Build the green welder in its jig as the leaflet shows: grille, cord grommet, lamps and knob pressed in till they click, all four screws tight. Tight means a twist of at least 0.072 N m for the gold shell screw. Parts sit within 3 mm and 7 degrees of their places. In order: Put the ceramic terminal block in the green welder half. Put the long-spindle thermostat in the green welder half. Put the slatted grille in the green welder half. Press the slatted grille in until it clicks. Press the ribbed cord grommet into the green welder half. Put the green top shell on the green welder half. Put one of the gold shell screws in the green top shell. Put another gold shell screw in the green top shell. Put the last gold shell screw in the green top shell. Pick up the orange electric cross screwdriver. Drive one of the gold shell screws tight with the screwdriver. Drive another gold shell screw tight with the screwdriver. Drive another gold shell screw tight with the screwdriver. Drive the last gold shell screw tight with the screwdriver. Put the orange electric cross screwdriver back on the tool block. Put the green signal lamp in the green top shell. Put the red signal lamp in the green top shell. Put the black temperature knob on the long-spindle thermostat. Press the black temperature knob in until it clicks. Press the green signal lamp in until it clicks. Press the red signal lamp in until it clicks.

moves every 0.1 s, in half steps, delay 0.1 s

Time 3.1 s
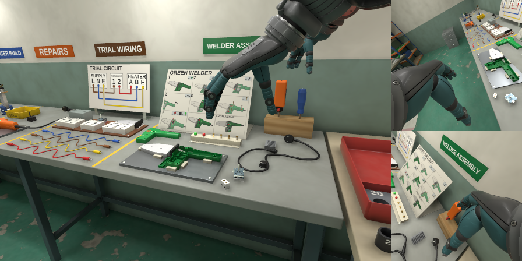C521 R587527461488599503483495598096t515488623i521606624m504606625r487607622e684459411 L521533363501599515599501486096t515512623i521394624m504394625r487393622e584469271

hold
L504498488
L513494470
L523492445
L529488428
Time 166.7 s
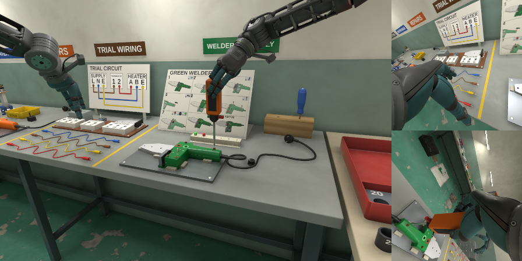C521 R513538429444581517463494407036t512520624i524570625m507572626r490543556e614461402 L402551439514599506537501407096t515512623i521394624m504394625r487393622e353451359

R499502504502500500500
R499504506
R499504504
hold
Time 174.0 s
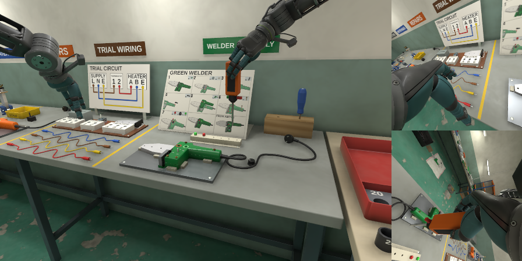C521 R531526446448581527446493416035t509521624i523570625m508572626r490543556e622440405 L402551439514599506537501407096t515512623i521394624m504394625r487393622e353451359

R552490544500538500500e458546388
R550490544500538500500e452548406
R550492544500538500500e446552419
R550492546500538500500e443554433
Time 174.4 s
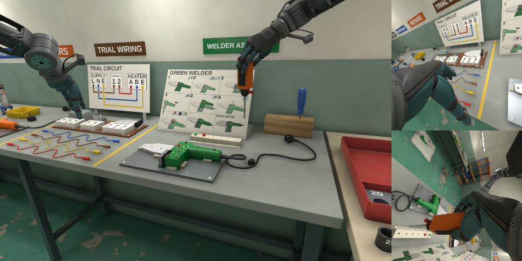C521 R542524455457581540425493435035t508521624i523570625m508573626r490543556e614449382 L402551438514599506537501407096t515512623i521394624m504394625r487393622e353451359

R548494546500538500500e441556447
R550496546500540498500t506534489i499485496m498481493e436560456
R550496546500540500500e434562468
R548496546500538500500e446550482
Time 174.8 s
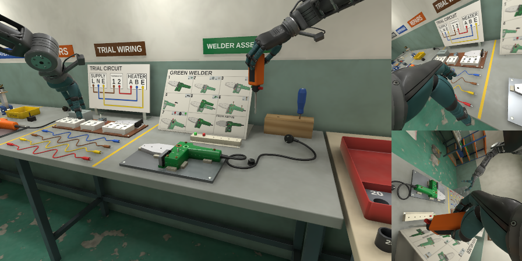C521 R554523465471581550409493459035t508521624i524570625m508573626r490543556e601461370 L402551438514599506537501407096t515512623i521394624m504394625r487393622e353451359

R550498546500538500500
R549500548502538500500
R551502548502538500500
R549504548500538500500
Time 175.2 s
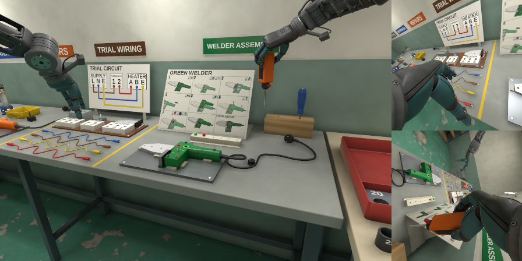C521 R565523475485581557401492486035t509521624i524570625m508572626r490543556e593469368 L402551438514599506537501407096t515512623i521394624m504394625r487393622e353451359

R550506546500540500500
R548510546500540498500
R546516543500538498500t507534489
R539524538500534500500
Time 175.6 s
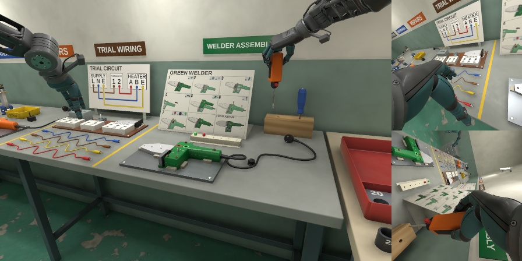C521 R576525486502581558401492515035t509521624i524570625m508572626r490543556e591473369 L402551438513599506537501407096t515512623i521394624m504394625r487393622e353451359

R530530529500530500500
R518530517502520500500
R509526509502512500500
R504516503
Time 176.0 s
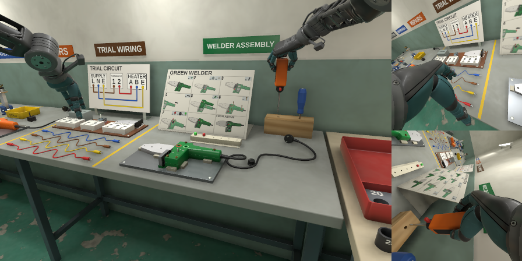C521 R583531492514581557407492535036t511521624i524570625m508572626r490543556e589477372 L402551438513599506537501407096t515512623i521394624m504394625r487393622e353451359

hold
hold
hold
R504504503
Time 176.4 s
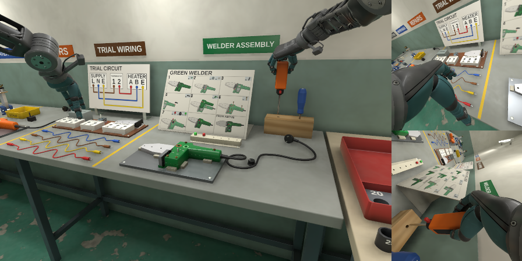C521 R584533492516581557408492537036t511521624i524570625m508572626r490543556e588478372 L402551438514599506537501407096t515512623i521394624m504394625r487393622e353451359

R506510503
R506506503
hold
hold
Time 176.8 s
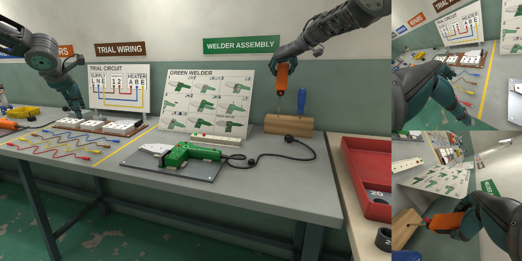C521 R585535493516581557408492537036t511521624i524570625m508572626r490543556e588479373 L402551438513599506537501407096t515512623i521394624m504394625r487393622e353451359

hold
R500506500
R500512500
R500514500
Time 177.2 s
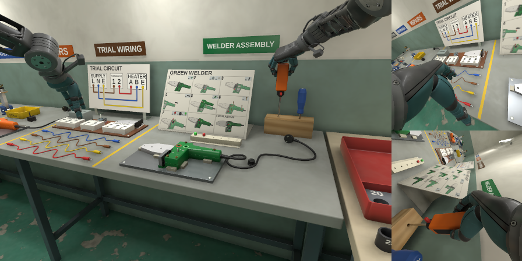C521 R585536493516581557407492537036t511521624i524570625m508572626r490543556e588479373 L402551438514599506537501407096t515512623i521394624m504394625r487393622e353451359

R500512498
hold
R500500500
hold
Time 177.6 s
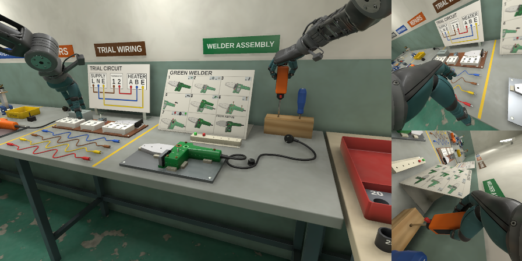C521 R585538493516581557407492537036t511521624i524570625m508572626r490543556e587479373 L402551438514599506537501407096t515512623i521394624m504394625r487393622e353451359

hold
R500520500
R498542500500500498500
R496554499
R496550499
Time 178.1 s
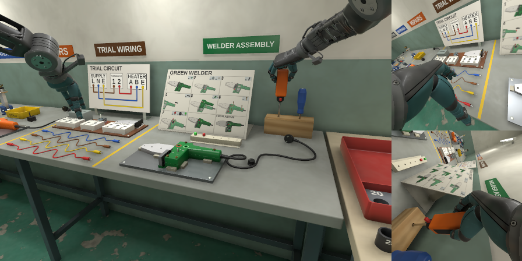C521 R585542493516581557407492537036t511521624i524570625m508572626r490543556e586481374 L402551438514599506537501407096t515512623i521394624m504394625r487393622e353451359

R498540500
R500526500
R500512498
hold
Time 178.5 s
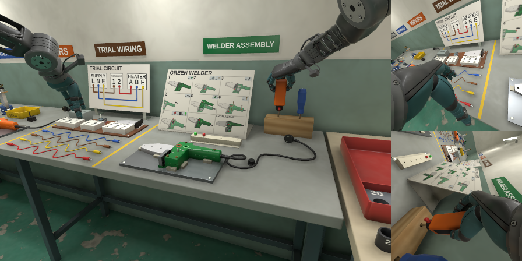C521 R584551493516581557407493537036t511521624i524570625m508572626r490543556e584484376 L402551438513599506537501407096t515512623i521394624m504394625r487393622e353451359

R500498500
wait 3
Rt502518496i499492498m499490497
R500496500t499500500i500499500m500499500
R500494500t500498500i500502500m500502500
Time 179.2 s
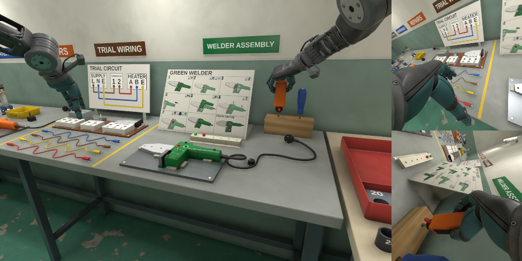C521 R584552493516581557407493537036t511520624i525570625m508572626r490543556e584484377 L402551438514599506537501407096t515512623i521394624m504394625r487393622e353451359

R500492500t500497500i500504500m500504500
Rt501491499i500511500m500510499r500499502
Rt503486499i499516500m499515499r500498506
R500500498t503490500i499512500m499510500r500497507
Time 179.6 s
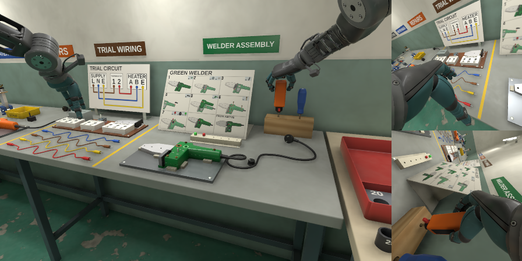C521 R584551493516581557407492537052t511513624i525579625m508580625r490543557e584483376 L402551439514599506537501407096t515512623i521394624m504394625r487393622e353451359

R500498498t503496501r500498506
R497486491i500501500r500499504
R495474481
R492462471
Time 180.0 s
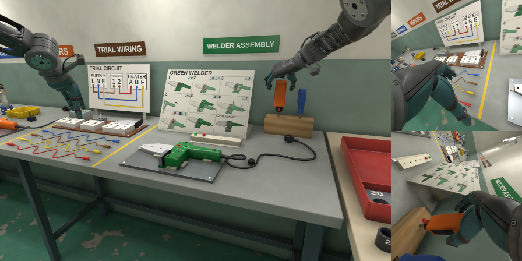C521 R584549492516581557407493537067t515506625i524587625m507588626r490540565e584483375 L402551439514599506537501407096t515512623i521394624m504394625r487393622e353451359

R493454467r500500501e494478459
R492456471
R493466479
R496482489
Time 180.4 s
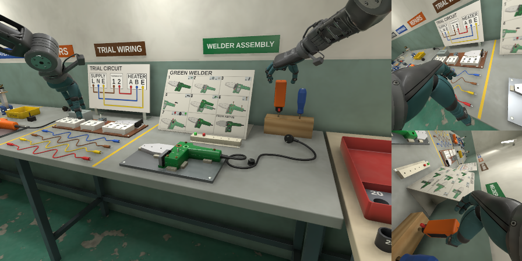C521 R582540485516581557407493537067t515506625i524588625m507588626r490540566e583478367 L402551438514599506537501407096t515512623i521394624m504394625r487393622e353451359

hold
R500500500
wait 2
Rt500498500i499503501m499494498
Rt500493500i496509500m498478490
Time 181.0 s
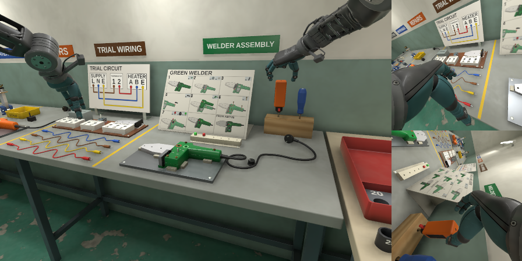C521 R582538484516581557407493537067t515506625i524588625m507588626r490540566e583477366 L402551439514599506537501407096t515512623i521394624m504394625r487393622e353451359

Rt500487499i493514499m499464472
Rt500485499i493514498m500465460
Rt500489498m502480463
hold
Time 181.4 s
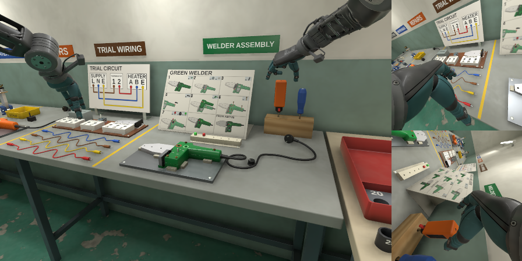C521 R582538484516581557407493537068t515493624i517603625m505550597r490540566e583477366 L402551439514599506537501407096t515512623i521394624m504394625r487393622e353451359

hold
Rm500500497
hold
hold
R485494490t500514502i499492501
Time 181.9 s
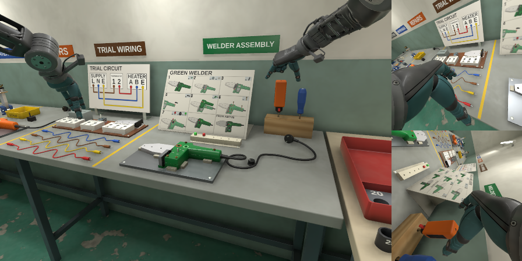C521 R582538484516581557407493537071t515488623i516604624m506543575r490540566e583477366 L402551439514599506537501407096t515512623i521394624m504394625r487393622e353451359

R469488479500498498500t500518502i499488501
R445496473498494498500i500489500
R427506475498494500500t500511500i500494499
R413520477498494500500t500512499i500492499
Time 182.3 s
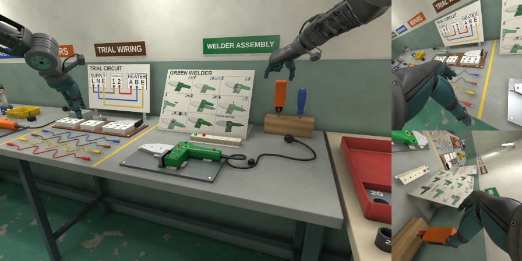C521 R575537481516581557407494535048t515504625i515591626m506543575r490540566e581475362 L402551438514599506537501407096t515512623i521394624m504394625r487393622e353451359

R406530480496492499500t500512500i500489500
R405536484496492497500t500511500i500489500
R405538486498492498500t500509500i500488500
R405542488498492500500t500508500i500488500
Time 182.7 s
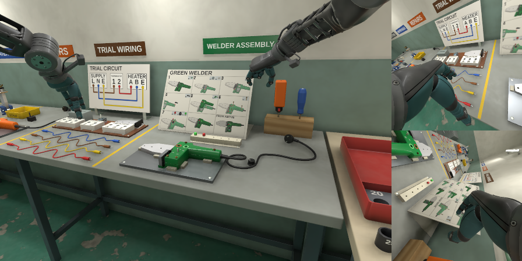C521 R556543476514582556405496531029t515518624i515580626m506543575r490540566e575477360 L402551439513599506537501407096t515512623i521394624m504394625r487393622e353451359

R406544490498492500500t500508500i500488500e474520510
R408546492498492500500t501501499i501496499m500500499e485520516
R408548490496492499500t501507498i501492498m500500498r500501498e489522521
R408548492496492499500t500499500i500498500m500501500r500501500e488526526
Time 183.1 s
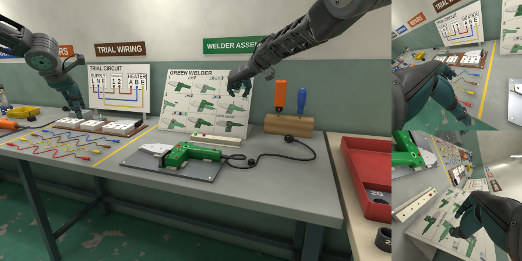C521 R536553474512582555403497525014t515526624i515567625m506543574r490540566e568482361 L402551439513599506537501407096t515512623i521394624m504394625r487393622e353451359

R410550494498492498500t500503500i500495500m500500499r500500499e489526531
R412554495498492498500t500506499i500493499m500500497r500500497e475530531
R413556497496492499500t500502500i499500500m500500501r500499501e455534528
R413558501496492499500t500501500i500499500m500500502e445534530
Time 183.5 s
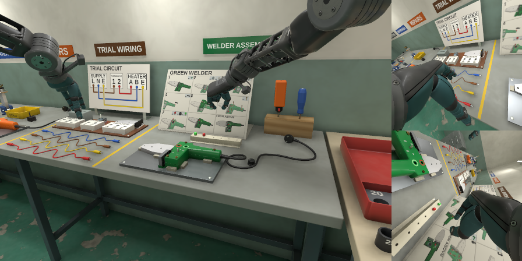C521 R517564473510583554402499520007t515530623i516561625m506543572r490541564e564487367 L402551439513599506537501407096t515512623i521394624m504394625r487393622e353451359

R419560504498492500500t500498501i500504501e446532534
R430560508498492498500i500503501e456528540
R446556510498494498500e467526542
R466544513498496500500
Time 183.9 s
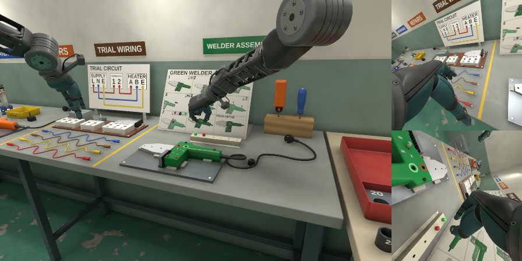C521 R500577474508584553401500515008t515530624i516563625m506543574r490540566e553494374 L402551438513599506537501407096t515512623i521394624m504394625r487393622e353451359

R482532511498498500500
R493518507
hold
hold
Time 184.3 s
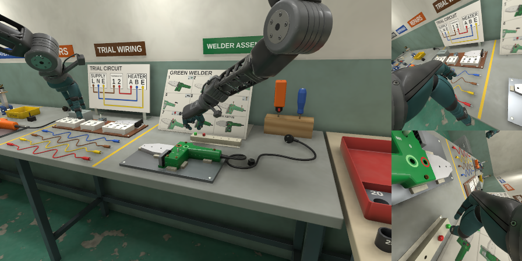C521 R495584476507585553401501513009t515530624i516564626m506543574r490540566e550498381 L402551439513599506537501407096t515512623i521394624m504394625r487393622e353451359

hold
R503512509
R504524515
R503526519
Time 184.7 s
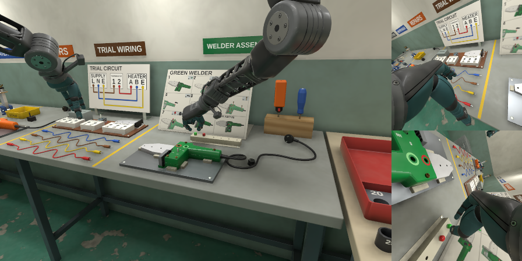C521 R495586477507585552401501513009t515530624i516564626m506543574r490540566e550498382 L402551438514599506537501407096t515512623i521394624m504394625r487393622e353451359

R502524514
R500520510
R501512508
hold
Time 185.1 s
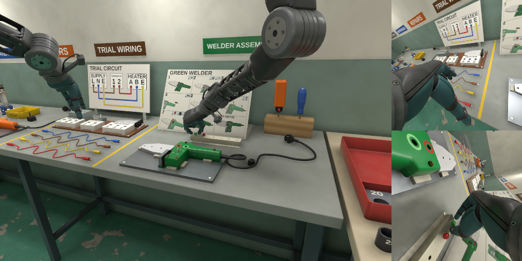C521 R495591480507585553401501513009t515530624i516564626m506543574r490540566e551500387 L402551439514599506537501407096t515512623i521394624m504394625r487393622e353451359

R500502500
hold
hold
Rt500504501i500494500
hold
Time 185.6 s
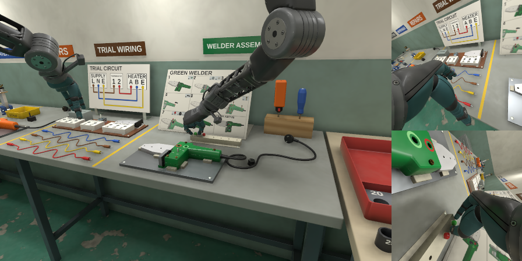C521 R495591480507585553401501513009t515530624i516564626m506543574r490540566e551500388 L402551439514599506537501407096t515512623i521394624m504394625r487393622e353451359

Rt500505500i500493500
Rt500507499i500499499
Rt500504500
Rt500505499i501492498r500501499
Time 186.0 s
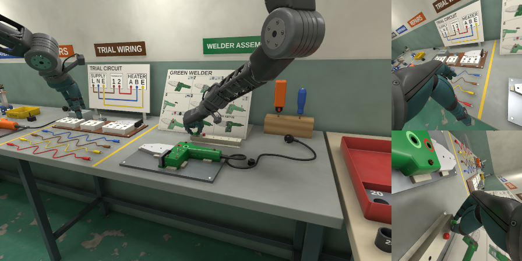C521 R495591480507585553401501513003t515535625i515562626m506544574r490540566e551500388 L402551439514599506537501407096t515512623i521394624m504394625r487393622e353451359

Rt501508497i502486496m500500497r500501498
Rt501511496i502485496r500500497
R500498500i502489497m500500497r500500497
R502486500t501507498i501494499m500500497r500500497
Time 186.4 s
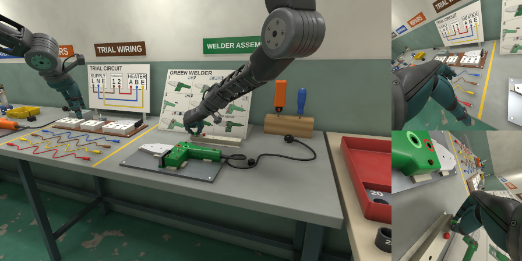C521 R495591480507585553401501513000t515535624i516557626m506544572r490540564e551500388 L402551439514599506537501407096t515512623i521394624m504394625r487393622e353451359

R502472498498498500500t501506498i501495498m500500497r500500497
R499458492500496500500t501505498i501494498m500500497r500500497
R497448479500494500500m500500497r500501498e511486465
R493444452500490500500
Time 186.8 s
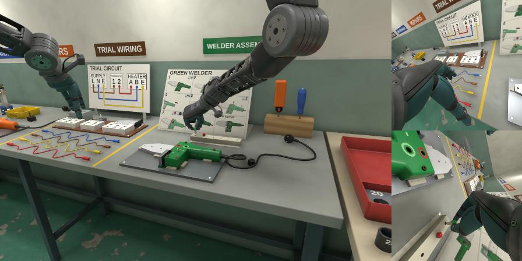C521 R495584479506585553401501511001t515535624i516558626m506544568r490541560e550499384 L402551439514599506537501407096t515512623i521394624m504394625r487393622e353451359

R489446427500486502500
R484456408500484502500t501507498
R483466402500484502500t501508498i501493498
R483480398502486502500t501509498i501492498m500501499r500501499e540460449
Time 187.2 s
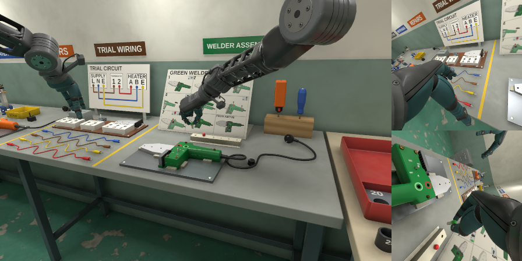C521 R492574463500585552400500500001t515535624i516558626m506544566r490541559e555493372 L402551439514599506537501407096t515512623i521394624m504394625r487393622e353451359

R483492398502486502500t501506499i501494499
R486510407500486502500i501494498
R486526421500486502500m500499501
R491538450500490502500r500499501
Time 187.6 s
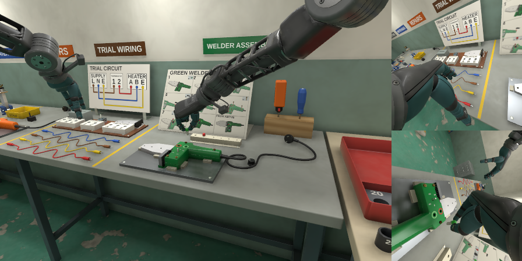C521 R489572445494585553400499491002t515535625i516558626m506545566r490542558e563485363 L402551438514599506537501407096t515512623i521394624m504394625r487393622e353451359

R497538479500494502500
R499524496
hold
hold
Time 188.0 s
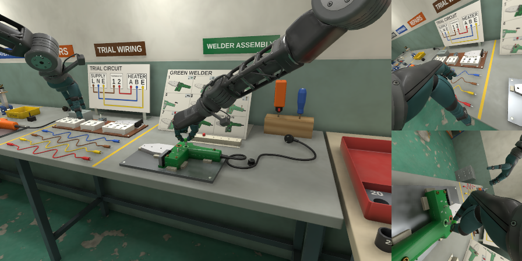C521 R487579438491585552401498486001t515534625i516557626m506544567r490541559e567486366 L402551439514599506537501407096t515512623i521394624m504394625r487393622e353451359

hold
hold
hold
R500500502499500504500
R502502502499500506500
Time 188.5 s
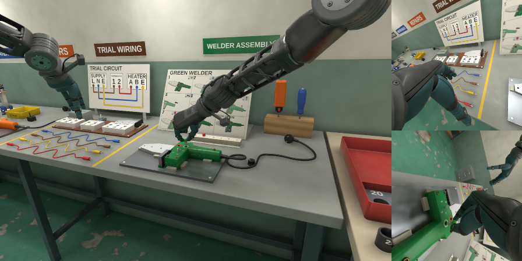C521 R487579438491585552401498486001t515534625i516557626m506544567r490541559e567486366 L402551439514599506537501407096t515512623i521394624m504394625r487393622e353451359

R504502501499500508500
R502502498499500508500
hold
hold
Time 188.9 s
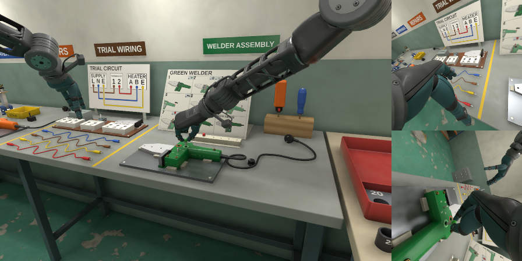C521 R488580438486585552401492486001t515534625i516557626m506544567r490541559e572487371 L402551439514599506537501407096t515512623i521394624m504394625r487393622e353451359

R498500500
hold
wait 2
R500502500
R500504500
